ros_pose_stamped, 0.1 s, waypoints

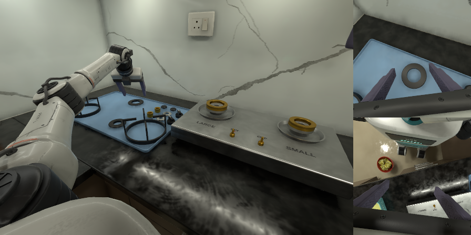R 304 27 353, 0 0 -100, 0 100 0, 128. L 418 851 62, 33 47 -82, 82 -58 0, 95. Base. Head 54 29. Camera 124 73 353, 52 71 -48, 81 -59 0
right_pose: {position: {x: 0.3039, y: 0.0266, z: 0.3534}, orientation: {x: 0.001, y: 1.000, z: 0.002, w: 0.001}}
right_gripper: {position: 0.1280}
left_pose: {position: {x: 0.4177, y: 0.8512, z: 0.0623}, orientation: {x: -0.846, y: -0.439, z: -0.268, w: 0.139}}
left_gripper: {position: 0.0946}
base: {forward: 0.0000, left: 0.0000, turn_left: 0.000}
head: {pan: 0.938, tilt: 0.501}

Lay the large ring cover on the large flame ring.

right_pose: {position: {x: 0.3037, y: 0.0266, z: 0.3529}, orientation: {x: 0.001, y: 1.000, z: 0.002, w: 0.001}}
left_pose: {position: {x: 0.4177, y: 0.8512, z: 0.0263}, orientation: {x: -0.847, y: -0.439, z: -0.265, w: 0.140}}
head: {pan: 0.936, tilt: 0.501}
